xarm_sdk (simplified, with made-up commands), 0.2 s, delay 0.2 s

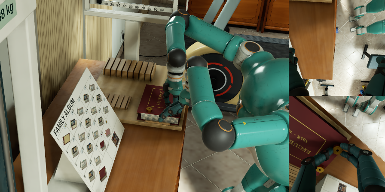R 403 -131 76, 0 0 -100, -41 91 0, 16, tips 0 -17 145, 12 16 146, -12 16 146. L 382 69 149, 1 -1 -100, -96 29 -1, 126, tips 0 100 127, 12 -101 130, -12 -100 130. Base. Camera 752 1389 1104, -13 -84 -53, -99 12 5
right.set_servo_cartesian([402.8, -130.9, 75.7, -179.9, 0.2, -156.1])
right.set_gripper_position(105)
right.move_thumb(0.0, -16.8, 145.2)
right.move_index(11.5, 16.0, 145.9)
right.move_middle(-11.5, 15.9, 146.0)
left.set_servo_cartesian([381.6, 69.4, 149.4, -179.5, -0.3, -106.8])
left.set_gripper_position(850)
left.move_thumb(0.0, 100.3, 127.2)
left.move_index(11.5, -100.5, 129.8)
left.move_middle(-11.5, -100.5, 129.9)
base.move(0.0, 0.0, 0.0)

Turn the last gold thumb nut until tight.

right.set_servo_cartesian([400.8, -129.7, 75.5, -180.1, -0.1, -207.5])
right.set_gripper_position(6)
right.move_thumb(0.0, -5.5, 140.9)
right.move_index(11.5, 9.7, 143.6)
right.move_middle(-11.5, 9.1, 143.6)
left.set_servo_cartesian([381.5, 69.4, 149.5, -179.5, -0.3, -106.8])
left.move_index(11.5, -101.0, 129.4)
left.move_middle(-11.5, -100.7, 129.7)
